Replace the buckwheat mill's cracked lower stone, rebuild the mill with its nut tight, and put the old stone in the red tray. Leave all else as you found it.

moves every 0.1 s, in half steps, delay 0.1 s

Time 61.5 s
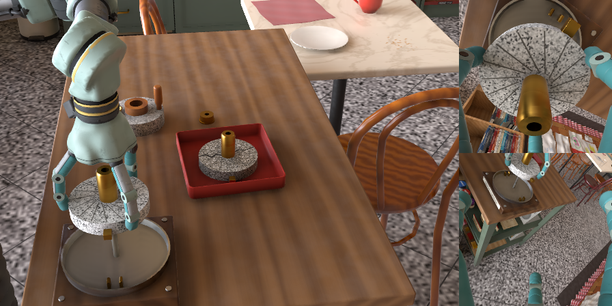C535 R411614347558539571577499437142t500418647i571541647m429541647e335647311 L454642422499600500538500593113t500564647i556467647m445468647e433584490

hold
hold
L498498505
L499506507
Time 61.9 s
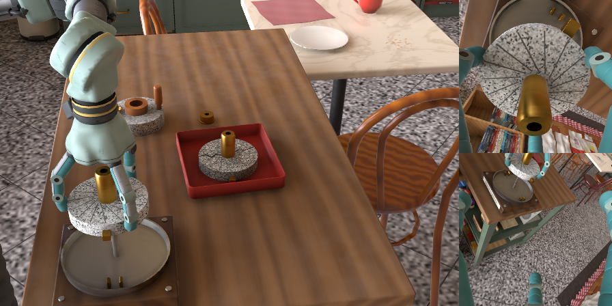C535 R411614347558539571577499437142t500418647i571541647m429541647e335647311 L454642422500600500538500593113t500564647i556467647m445468647e433584490

L498512505i452529490m547525490
L497514504
L496512502
L496510502
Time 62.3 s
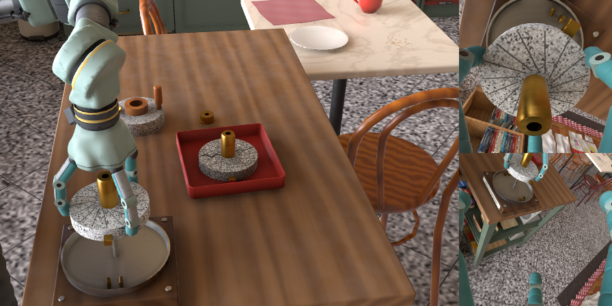C535 R411614347558539571577499437142t500418647i571541647m429541647e335647311 L454646422500600500538500593113t500564647i557467647m445468647e434586490

L497506504
hold
hold
hold
